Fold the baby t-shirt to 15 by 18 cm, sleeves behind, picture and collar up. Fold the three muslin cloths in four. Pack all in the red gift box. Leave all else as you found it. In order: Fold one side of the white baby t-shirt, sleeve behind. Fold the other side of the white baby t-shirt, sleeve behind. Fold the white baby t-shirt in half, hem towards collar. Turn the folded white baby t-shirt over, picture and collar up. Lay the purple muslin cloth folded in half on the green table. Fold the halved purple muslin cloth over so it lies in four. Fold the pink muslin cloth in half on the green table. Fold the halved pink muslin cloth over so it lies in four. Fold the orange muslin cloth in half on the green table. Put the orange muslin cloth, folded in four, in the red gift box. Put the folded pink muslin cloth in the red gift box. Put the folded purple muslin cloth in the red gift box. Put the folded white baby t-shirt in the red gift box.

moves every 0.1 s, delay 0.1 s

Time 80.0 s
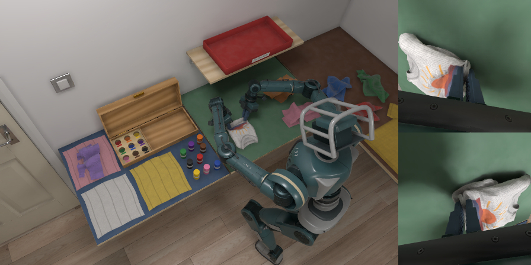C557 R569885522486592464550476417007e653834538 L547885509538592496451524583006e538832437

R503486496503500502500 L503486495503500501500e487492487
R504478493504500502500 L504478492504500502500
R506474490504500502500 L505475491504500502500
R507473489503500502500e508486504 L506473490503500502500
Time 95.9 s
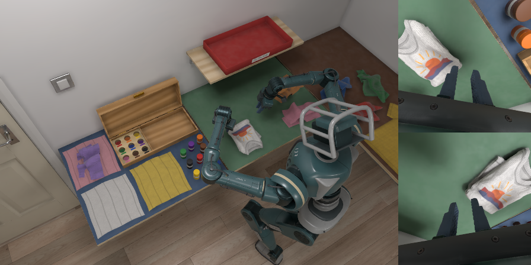C557 R585860522476597501498500400024e671817542 L538860489510597523407500538024e518817404

R509490498501512500500 L497490486500485501500
R508490498501511500500 L497490487500485501500
R507491498500510500500 L496490486500486501500
R508491498500510500500 L497490486500486501500
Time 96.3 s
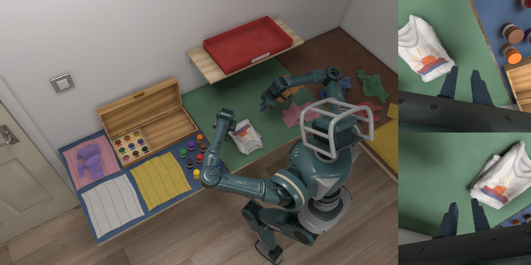C557 R589856521476597506480501402024e673814542 L536856483503597525401499516024e517815398

R508491498500511500500 L497491487500486501500e499491487
R508491498500511500500 L497491487500485500500
R507491498500510500500 L498491487500485500500
R507491497500510500500 L498491486500485500500
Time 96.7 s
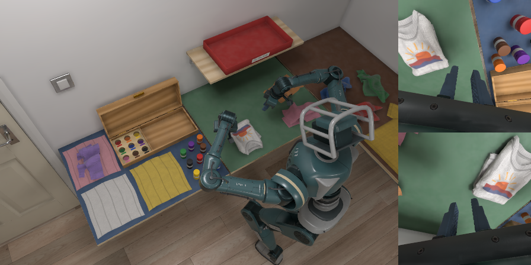C557 R592852520477597510464501407024e675812542 L535852477497597525400498494024e516812393

R507491497500510500500 L498491487500486500500
R506492497500510500500 L498492487500486500500
R506492497500510500500 L499492487500485499500
R506492497500510500500 L499492487501485499500
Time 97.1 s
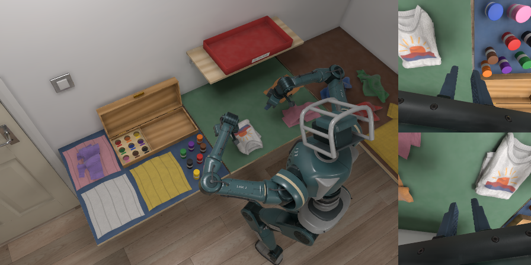C557 R595848519479597513451501413024e675810541 L534849471492597524404498473024e516810388

R505492497500509501500 L499492487501486500500
R505493496499509501500 L499493488500486500500
R504495497499507501500 L499494490500489499500
R502497498500505500500 L500496493500492499500
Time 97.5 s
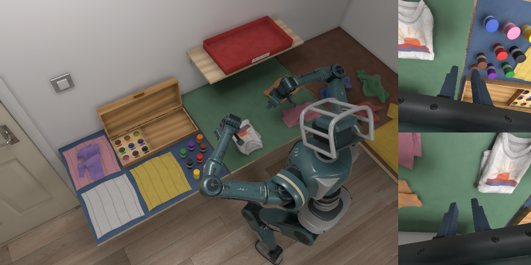C557 R597845517480597516439500421024e676808541 L534845466487597523412500453024e516808385

R501498499 L500498497500496500500
hold
hold
hold
hold
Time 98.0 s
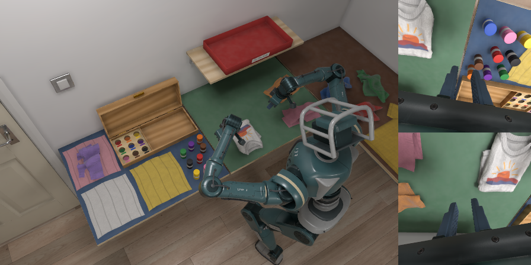C557 R598844517480597516437500422024e675807541 L534844465487597522414500449024e516808384

hold
B500502500
B501505499
B501508498
B501509498
B501511498
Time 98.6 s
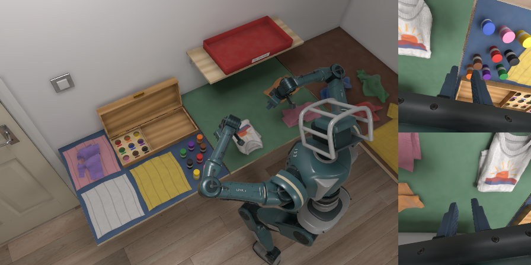C557 R597844516480597516437500423024e674807540 L532844464487597522414500449024e515808383

B502512498
B502514497
B502516497
B502519496
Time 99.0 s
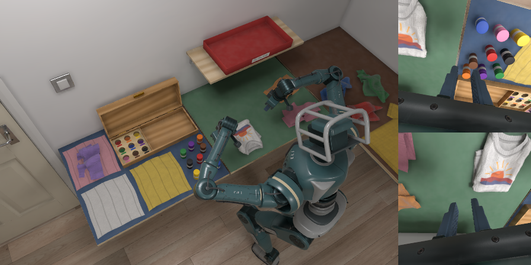C557 R593844513480597517436500423024e671807537 L528844461487597522413500450024e510808381

B502521496
B503522496
B503523495
B503525495
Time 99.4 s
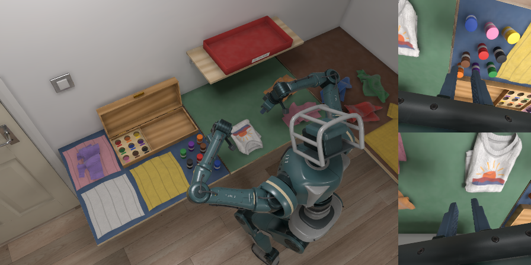C557 R588844508481597517435500424024e665807531 L522844457487597522413500451024e503808377

B503527495
B504528494
B504529494
L500500500 B504531494
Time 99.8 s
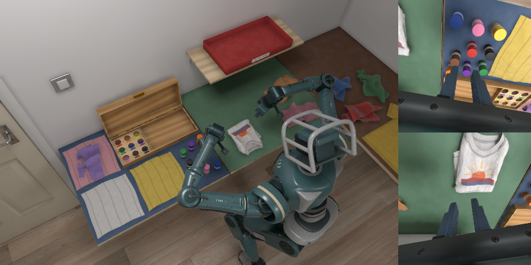C557 R580844502481597517434500425024e658807524 L514844452488597523412500452024e493808372

B504532494
B504534493
B504535493
B505536493
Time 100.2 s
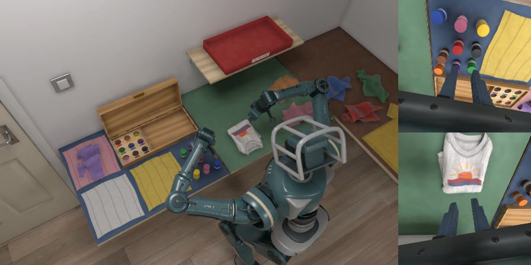C557 R571844495481597517433500426024e649807515 L503844446488597523411500454024e482808367

B505536493
B505537492
B505538492
B505540492
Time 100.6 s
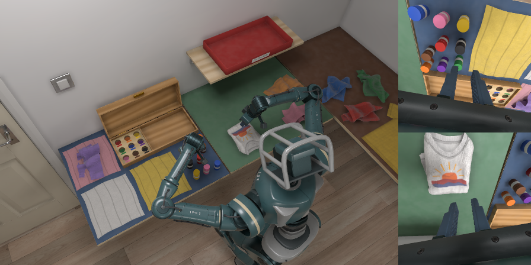C557 R560844488482597518431500428024e639807505 L492844440488597523410500456024e468808361

B505540492
B505540492
B505540492
B505541492
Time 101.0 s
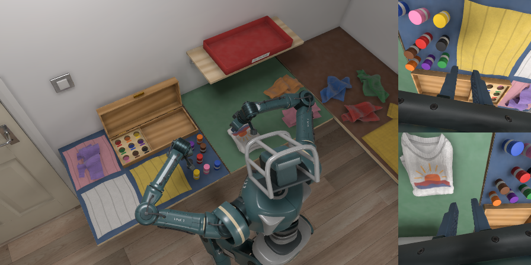C557 R548844479482597518429500429024e627807495 L479844433489597523409500458024e453808354

B505542492
B505542492
B505541491
B506541491
